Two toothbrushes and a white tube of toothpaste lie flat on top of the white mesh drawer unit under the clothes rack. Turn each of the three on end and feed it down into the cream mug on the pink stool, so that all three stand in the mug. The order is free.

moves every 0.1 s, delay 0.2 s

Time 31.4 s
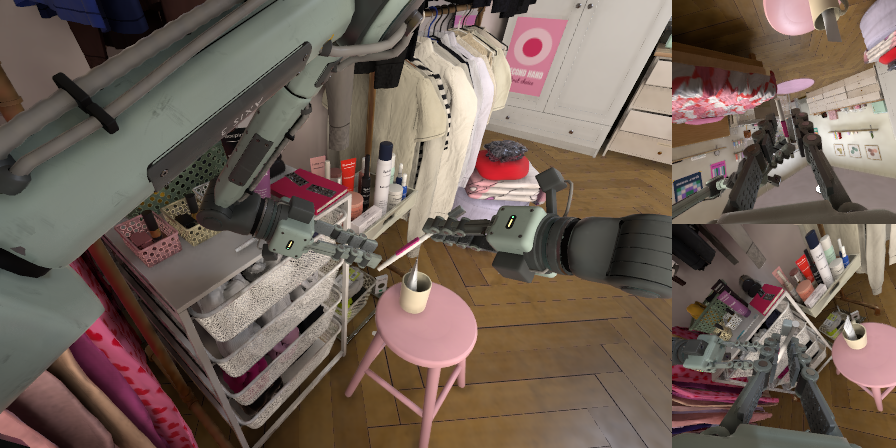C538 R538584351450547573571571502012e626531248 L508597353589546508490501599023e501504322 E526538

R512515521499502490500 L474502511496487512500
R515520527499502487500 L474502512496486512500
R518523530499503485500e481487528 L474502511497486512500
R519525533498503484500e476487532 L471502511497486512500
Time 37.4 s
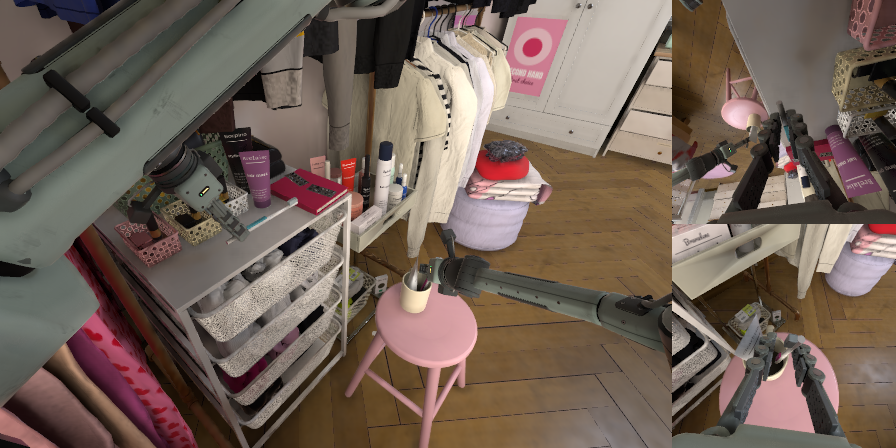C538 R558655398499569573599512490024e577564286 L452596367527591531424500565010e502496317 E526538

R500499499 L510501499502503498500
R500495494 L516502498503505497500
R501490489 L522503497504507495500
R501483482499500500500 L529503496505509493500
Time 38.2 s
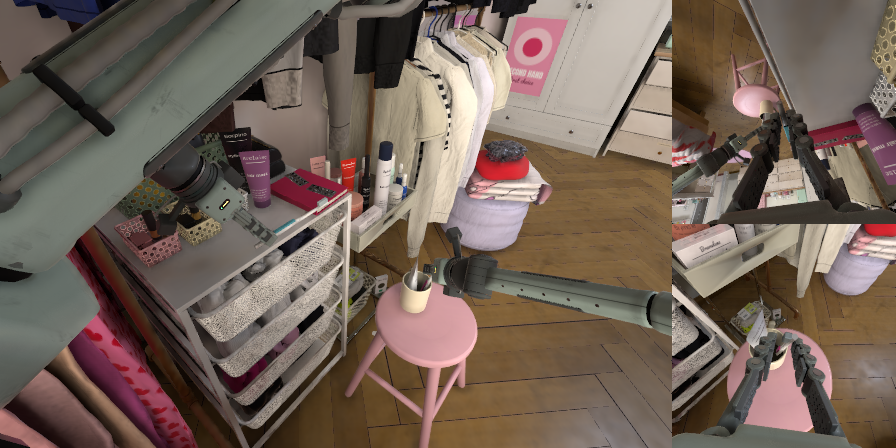C538 R558647390500569572599511490024e590557282 L467597365541585534435501576010e504495315 E526538

R497462471500497512500 L533502495506511491500
R496459471500497513500e533471475 L531501494505511490500
R496459471500497513500 L530500494504511490500
R495460470500497514500 L529499493504510490500
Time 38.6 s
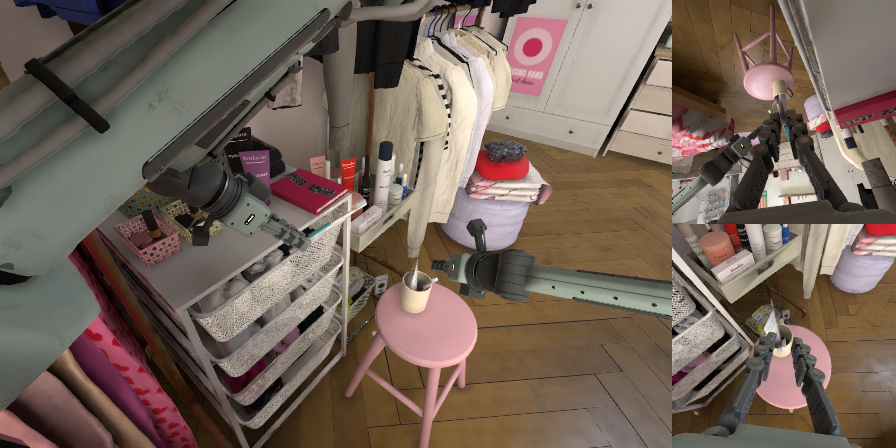C538 R557631377490568573597523492027e606548272 L482598363557575533449501586010e505496315 E526538

R496460470499497514500 L528499492503510490500
R496459471499496513500 L527499492503511490500
R495459471500496514500 L526498493503511490500
R496460471500497514500 L526498492503510490500
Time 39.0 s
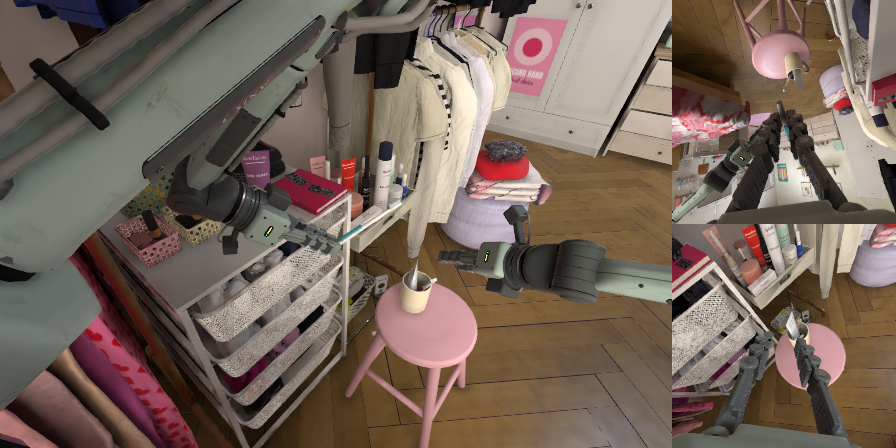C538 R555615366475565572592540495034e619537260 L493598360570565528461502592010e504498317 E526538

R496459471500497514500 L527498492503510490500
R495459471500497513500 L526498492502510490500
R494460473500497512500 L525498493502510490500
R490463481499498510500 L522499494502509491500
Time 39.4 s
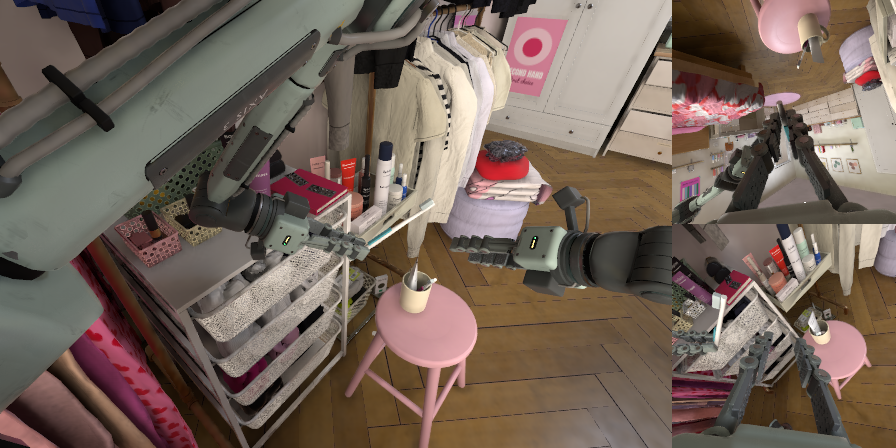C538 R554594351458557571580560500034e626525246 L507598356585551517479502598010e503501319 E526538

R487468489499499506500 L518499495502507493500
R487477495500499503500e494480500 L512500496502505496500
R490486499e495488503 L508499497501503497500
R494493500e497494502 L504500499
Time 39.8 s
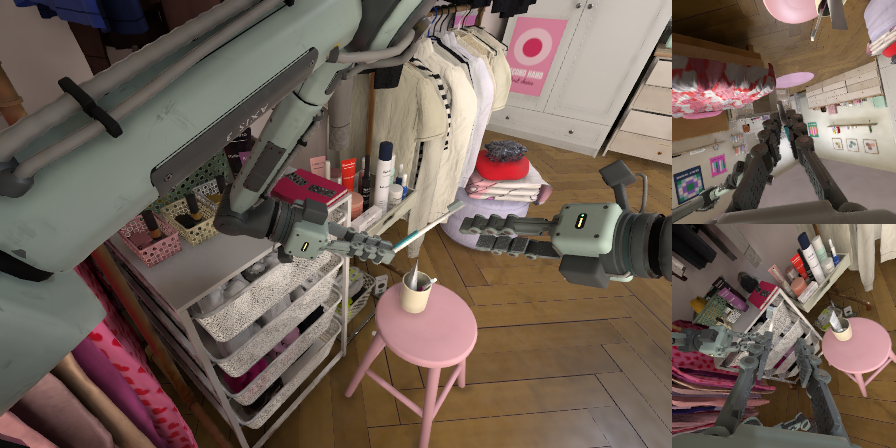C538 R550578342448550569571570502034e627511238 L517597353592538506493501600010e503505321 E526538

Re499498501 L501500500
hold
hold
hold
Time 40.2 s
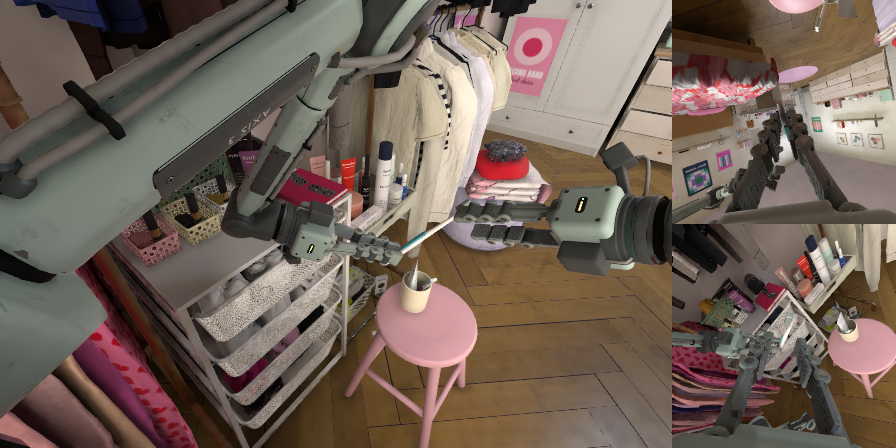C538 R547573342448550569571571503034e626507238 L519597353593536504496500600010e503506321 E526538

hold
hold
hold
L500499500
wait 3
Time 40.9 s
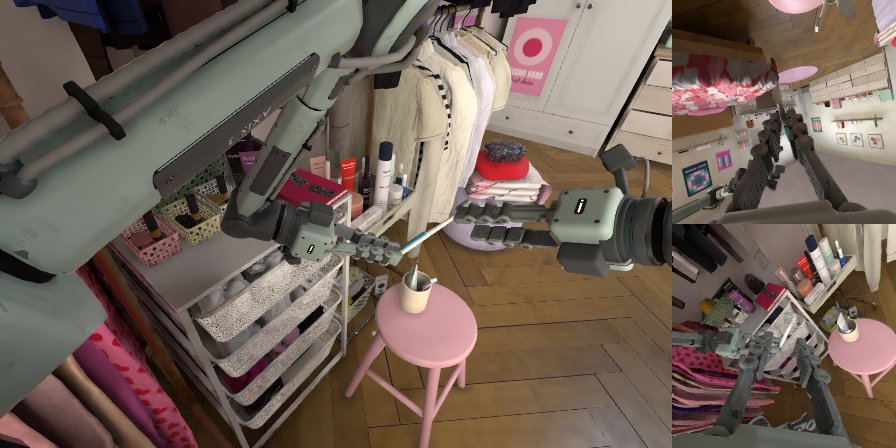C538 R547574342447550569570571503034e626508238 L519597353593536504496500600010e503506321 E526538

R496504506
R493509511
R490512515
R490512517
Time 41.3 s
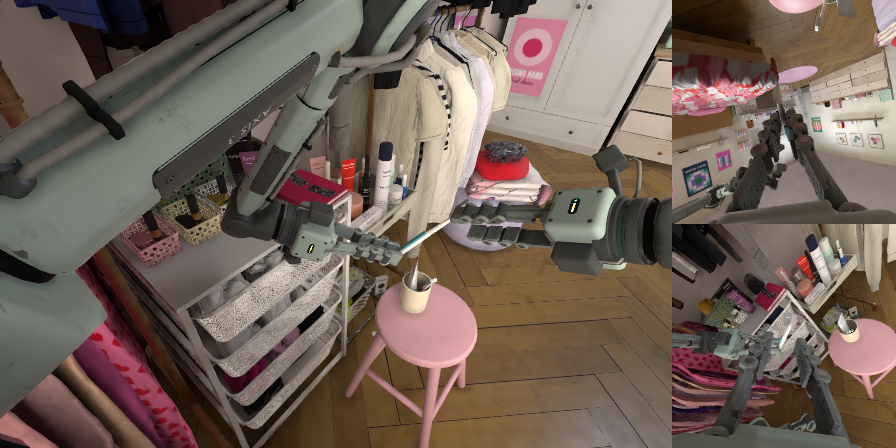C538 R545575343447550569570571503034e626509239 L519596353593536504496500600010e503506321 E526538

R491511515
R493509512
R496505506
hold
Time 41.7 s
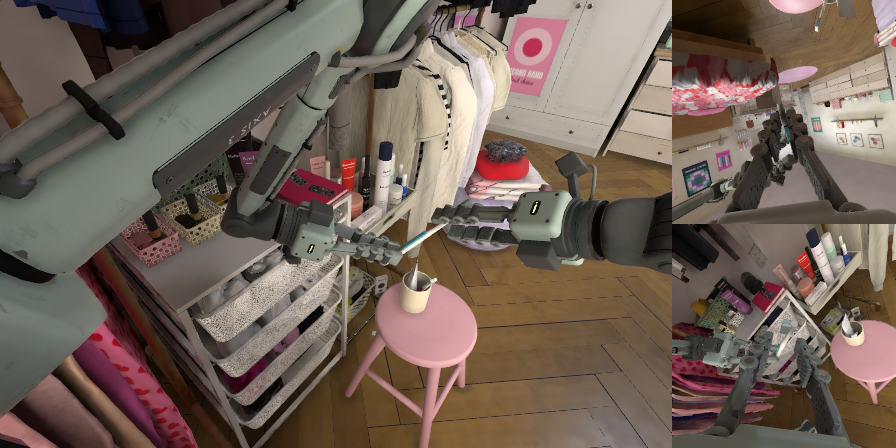C538 R541580350447550569570571503034e625517247 L519597352593536504496500600010e503506321 E526538

R501499500
R500499500500500500472
hold
R500500500
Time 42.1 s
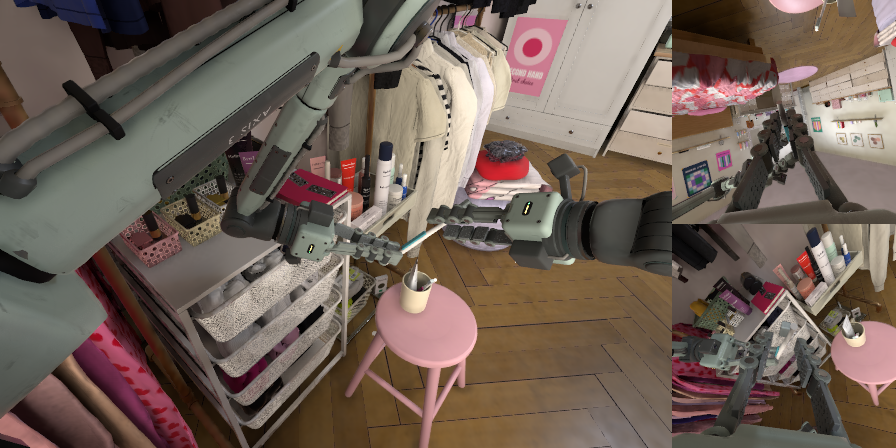C538 R541581351447550569570571503034e624519249 L519597353593536504496500600010e503506321 E526538

hold
hold
hold
hold
hold
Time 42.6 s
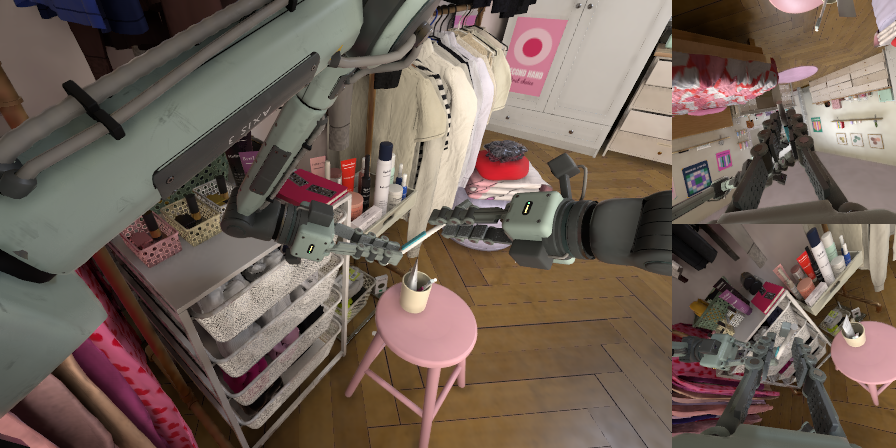C538 R541581351447550569570571503020e624519249 L519597353593536504496500600010e503506321 E526538

hold
hold
hold
hold
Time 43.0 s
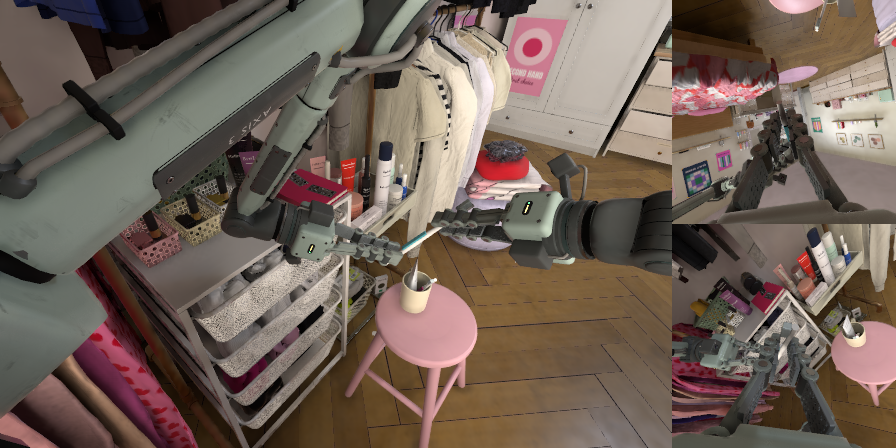C538 R541581351447550569570571503012e624519249 L519597353593536504496500600010e503506321 E526538

hold
hold
L499500500500501500513
hold
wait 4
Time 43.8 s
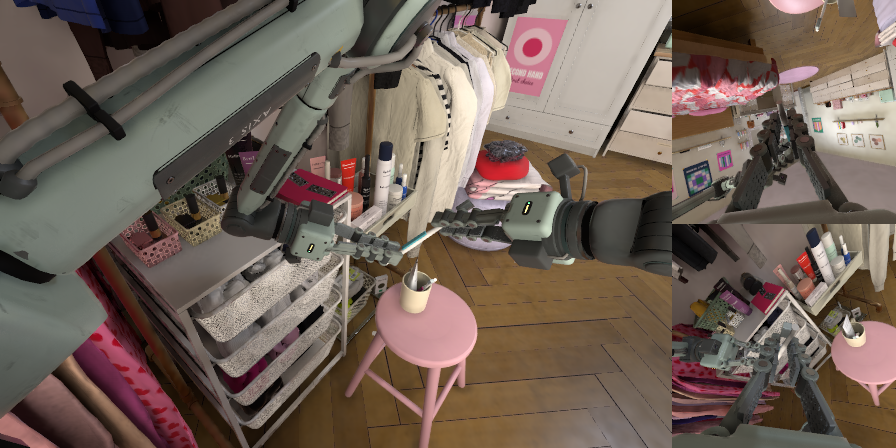C538 R541581351447550569570571502012e624519249 L519597353593536503497500600015e503506321 E526538

L497499499
L491496499
L483495501500498501500
L477495503499496503500
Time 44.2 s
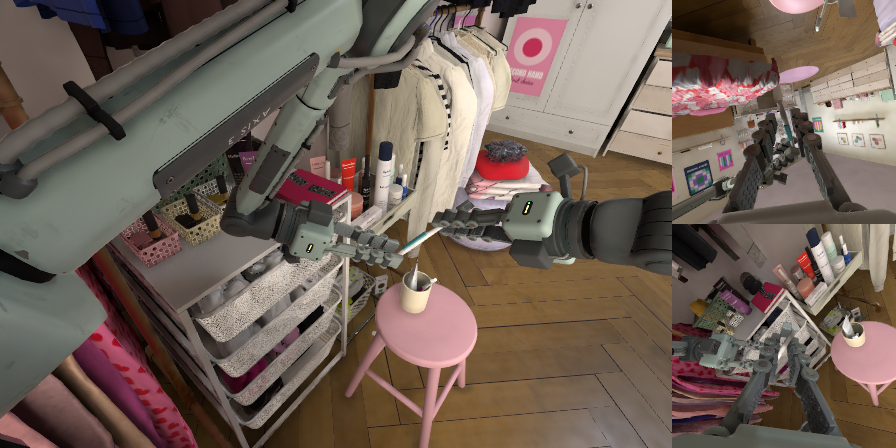C538 R541581351447550569571571503012e624519249 L518596352593536503497500600023e503506322 E526538

R501502503500500499500 L474497505498493506500
R503504508500500496500 L475501507497491509500
R506507514500500493500 L477503509497489511500
R509511521500500490500 L477503510497488511500
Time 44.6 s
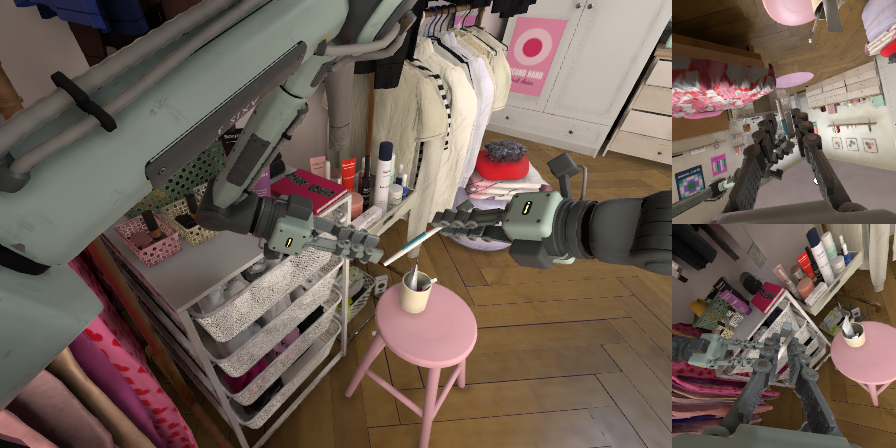C538 R541581352448550569571570503012e624519249 L509595354591541508490501600023e500503323 E526538

R511514527499500487500 L476504510497488511500
R513516532499500484500 L476504510497489511500
R514516534500500483500 L477504509496489511500
R515517535500500483500e468489530 L477504509496488511500
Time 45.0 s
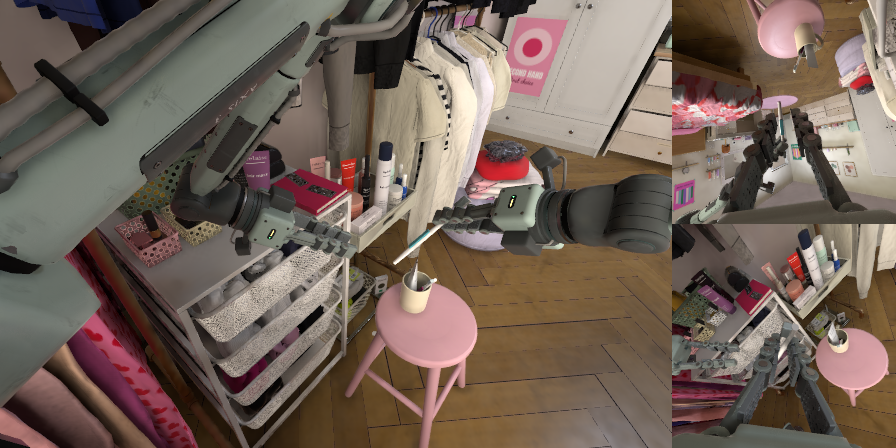C538 R544586361455557568580559503012e617511258 L498596358580556521473503596023e501499320 E526538

R515517535500500482500e471498528 L478503509497489511500
R515517535500500482500e475508526 L481503508498491509500
R515518535500501483500e482521523 L485502506498493507500
R514520535500501483500e487533520 L490502503498495505500
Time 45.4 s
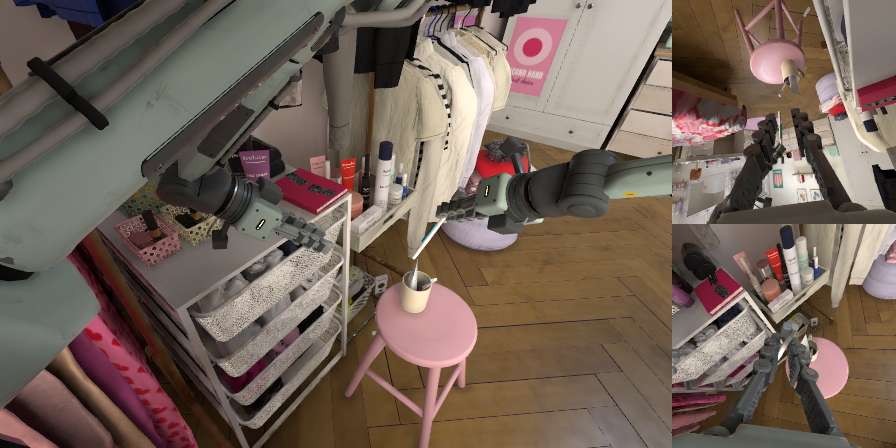C538 R551593376471567568593536504012e602505272 L488597362565570530456502590023e505497316 E526538

R513525533500500484500e490543518 L495501502499497503500
R511532529500500487500e489547516
R508538522501500491500e485541515
R503542513501500495500e485534511 L500500500
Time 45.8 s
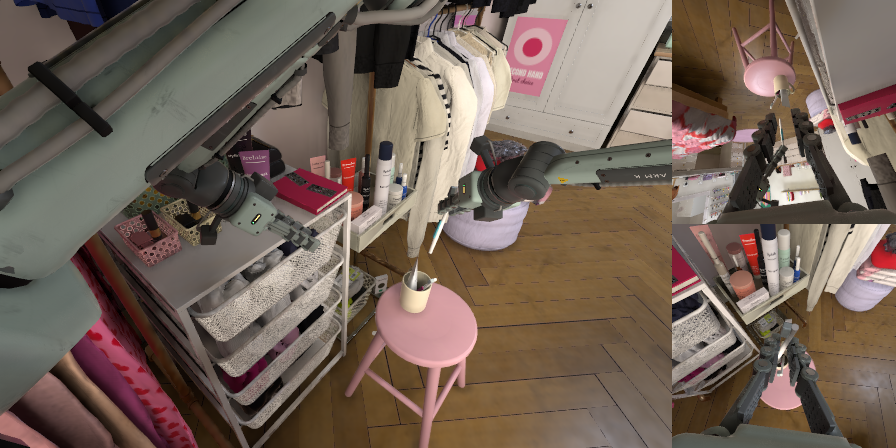C538 R556601390487572568599514504012e594517282 L483598363557575533449501586023e506497314 E526538

R499540507e486531508 Le501500500
R498537504500501499500e491534504
R498532502e494533501
R499523501
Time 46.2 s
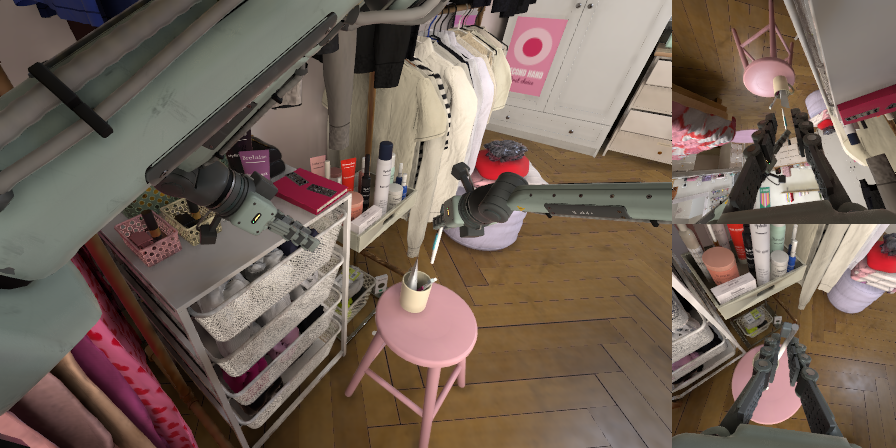C538 R558619399495573568600503504012e588533287 L483598364556575534449500586023e507497314 E526538

R499512501
hold
R500502499
hold
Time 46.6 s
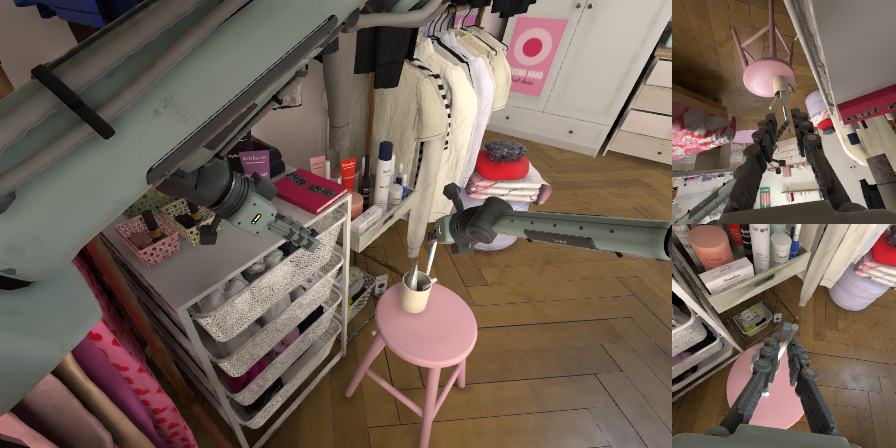C538 R557629400496573568600502503012e585543288 L483598364556575534449500586023e507497314 E526538

hold
R500507498501500500500
R500515497502500500500
R500520497503501500500
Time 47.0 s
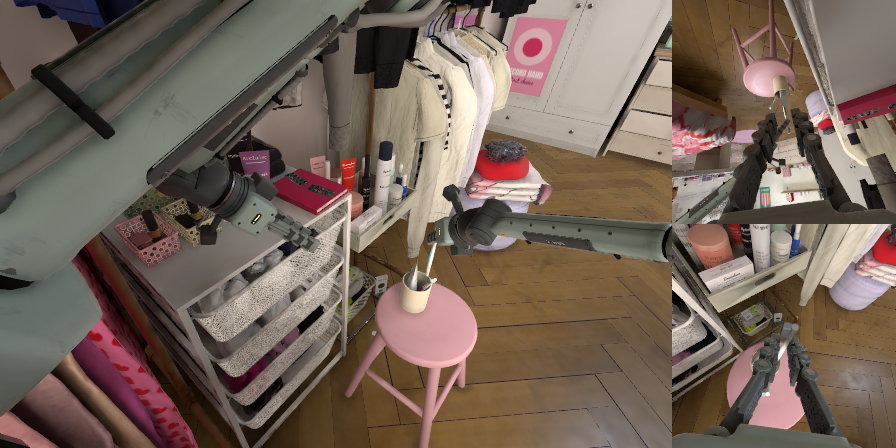C538 R557630399496573568600502503012e585544288 L483598364557575533449500586023e507497314 E526538

R500521497503501499500
R499520498
R499518499
R500517500
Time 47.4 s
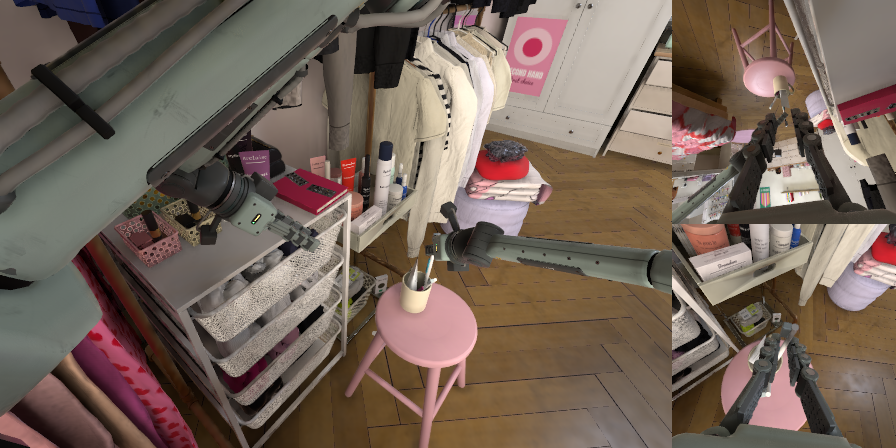C538 R557639398497571571600501503012e585550287 L483598364557575533449500586023e506497314 E526538

R501517500
R500518500
R500517500
R500515500
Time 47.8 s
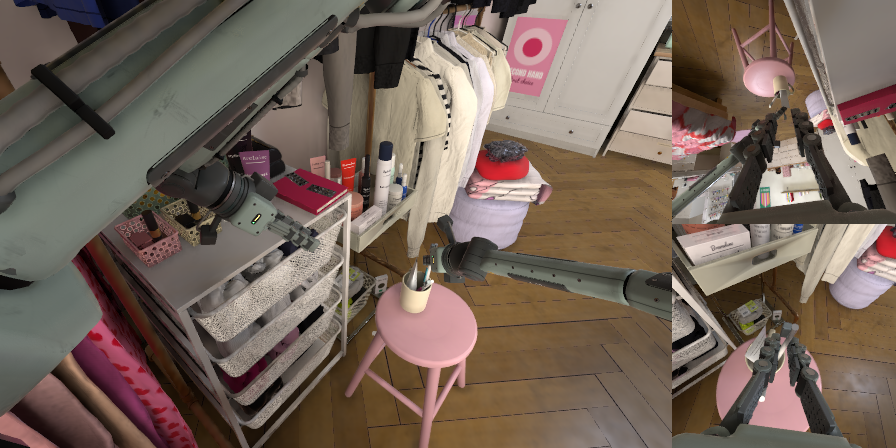C538 R557647398497571571600501503012e581556287 L483598364556575534449500586023e506497314 E526538

R500513500
R500508500
hold
hold
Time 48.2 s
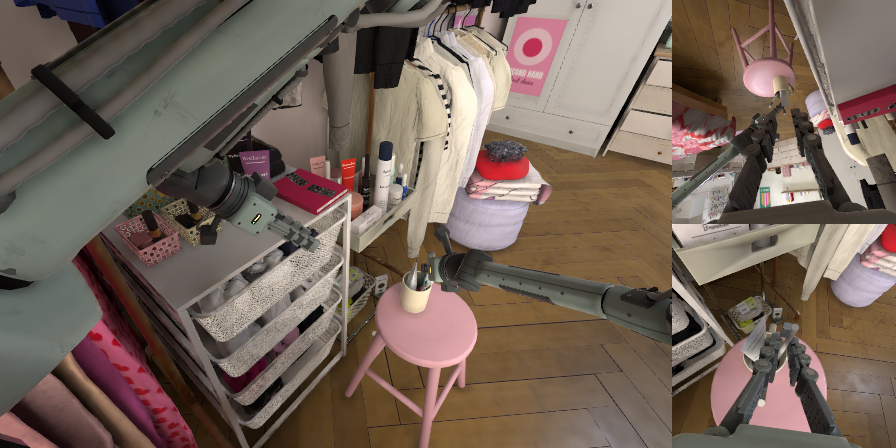C538 R557653398497571571600501503012e577561287 L483598364557575534449500586023e507497314 E526538

R500500500500500500510
hold
hold
hold
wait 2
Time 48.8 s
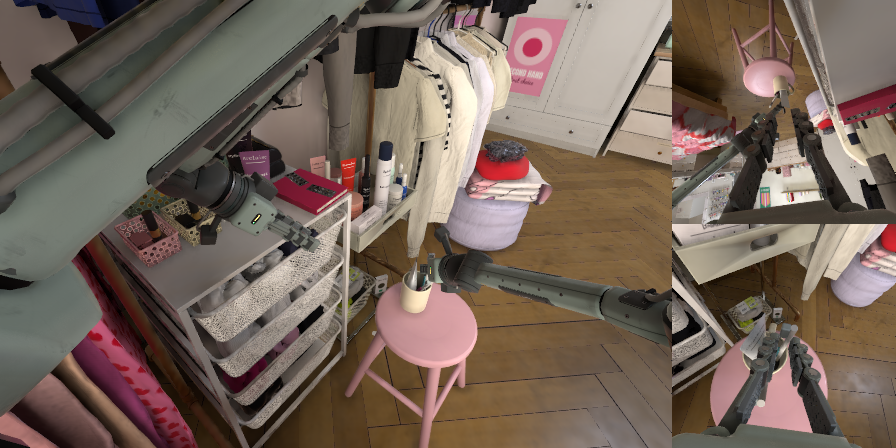C538 R557654398497571571600501503022e577562287 L483598364557575533449500586023e507497314 E526538

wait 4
R500499499
R501495494
R502489489
R501483484
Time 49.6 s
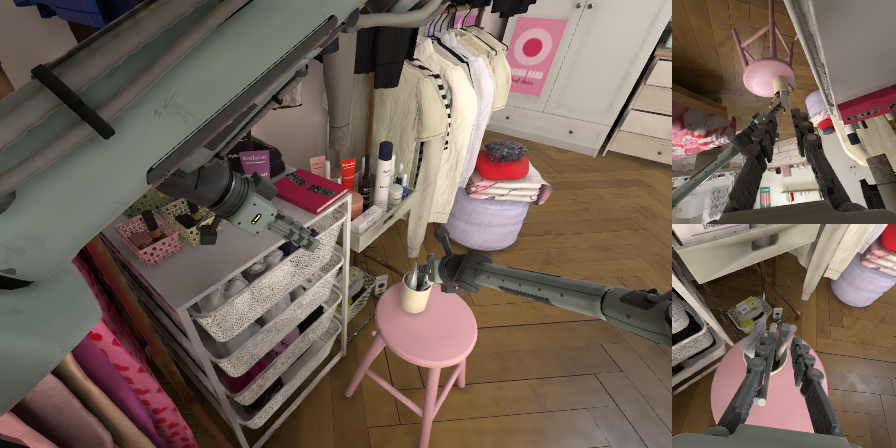C538 R557653397497571571600501503022e577562287 L483598364557575533449500586023e506497314 E526538

R500479480
R502476477
R504473476500500500528
R506470476
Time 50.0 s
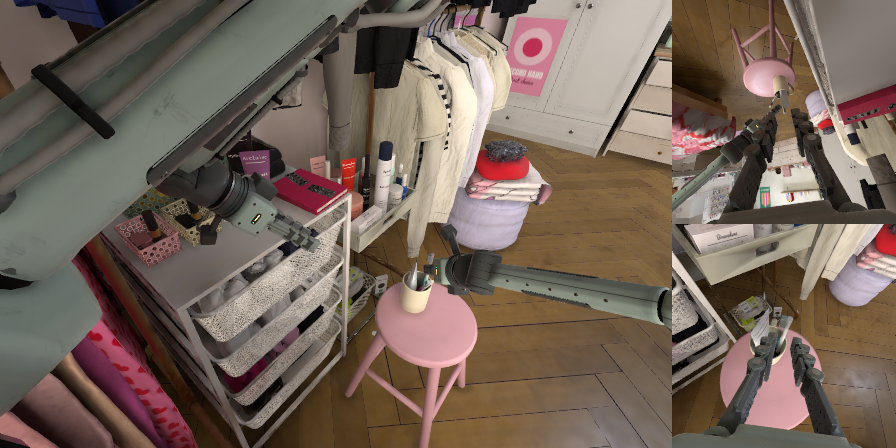C538 R558645389498570571600501502022e589557283 L483598364557575533449500586023e506497314 E526538

R509468475
R512465475
R513465475
R513467477
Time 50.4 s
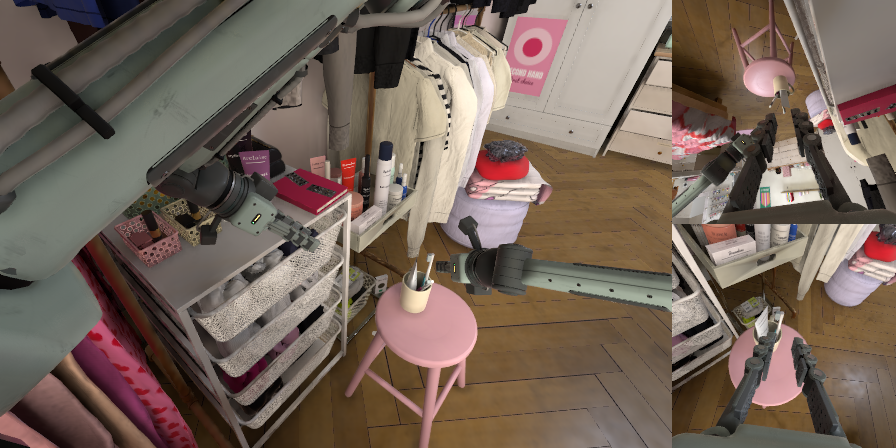C538 R561631378498570571600501502031e603548275 L483598364557575533449500586023e506497314 E526538

R511471480e517473484
R509479485e511479489
R506487490e508486492
R503494495e504494495
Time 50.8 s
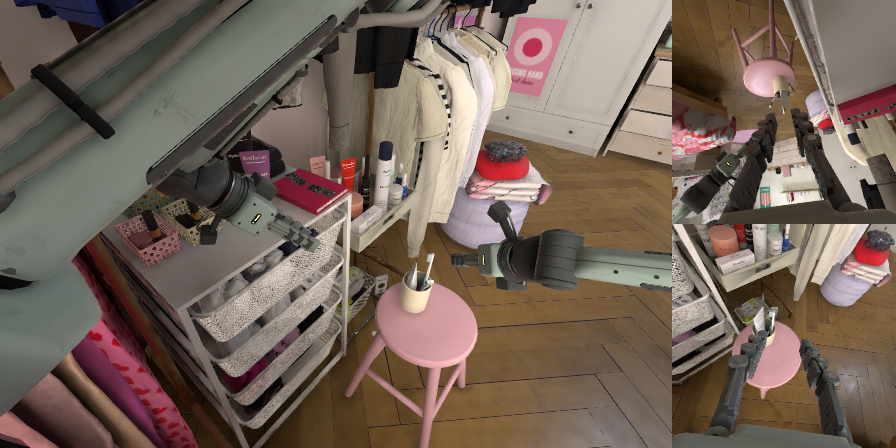C538 R566617369498570571600501502050e614536266 L483598364557575533449500586023e506497314 E526538

R501498499
hold
hold
hold
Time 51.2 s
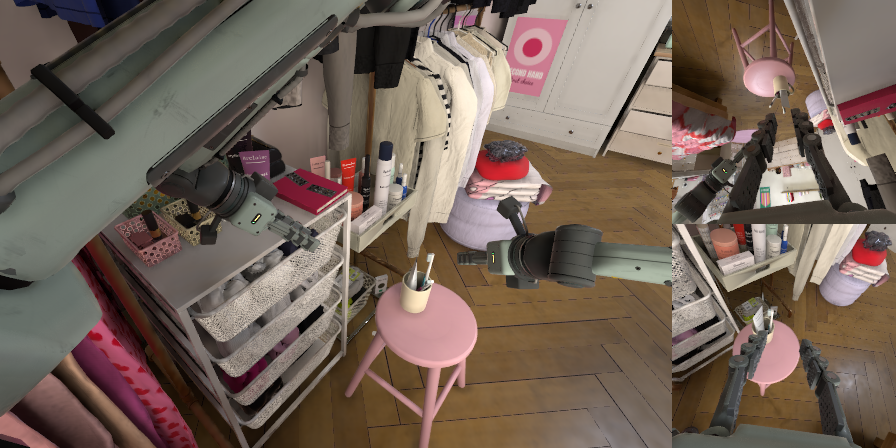C538 R567614367498570571600501503050e616533264 L483598364557575533449500586023e507497314 E526538

hold
hold
hold
hold
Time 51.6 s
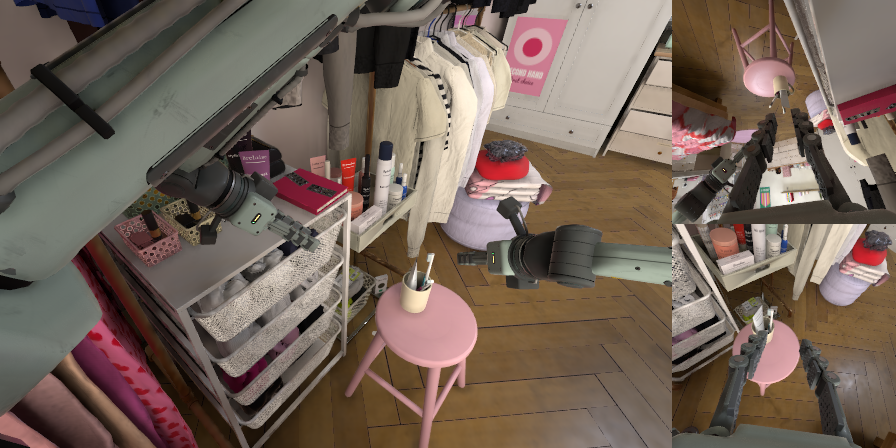C538 R567615367498571571600501502050e616533264 L483598364557575533449500586023e507497314 E526538

hold
hold
hold
hold
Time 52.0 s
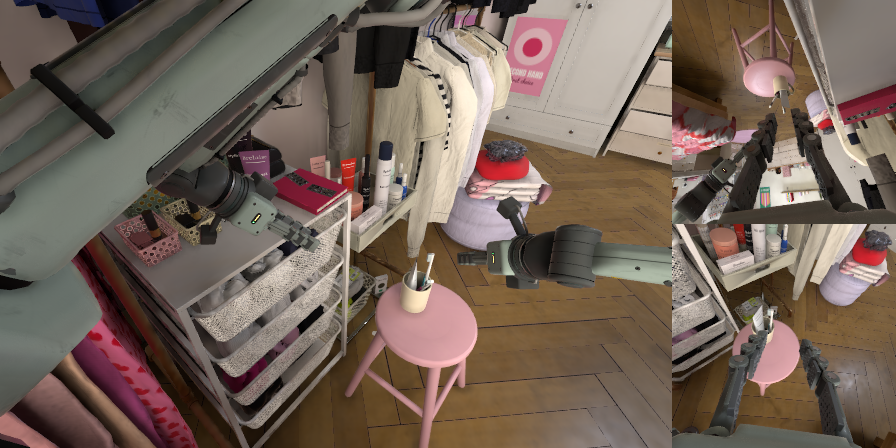C538 R567615367498571571600501502050e616533264 L483598364557575533449500586023e507497314 E526538

done
